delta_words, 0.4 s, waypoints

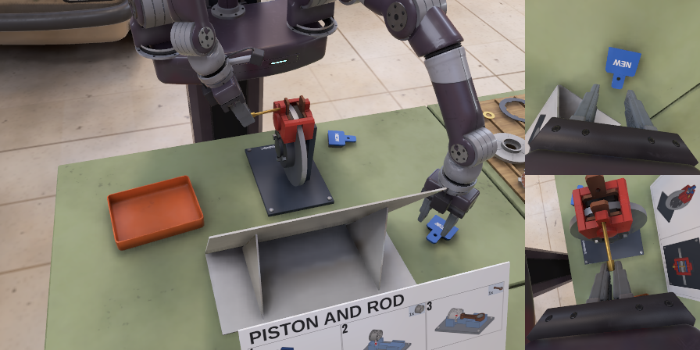R -26 595 754, 42 90 11, 26 0 -97, 10. L 395 754 593, 0 100 0, 71 0 -70, 46. Base. Camera 1619, 1 72 70, 100 -2 0

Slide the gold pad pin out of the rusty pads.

R right 0 tipaway 0 open 23 L right 0 ccw 1 B500500500
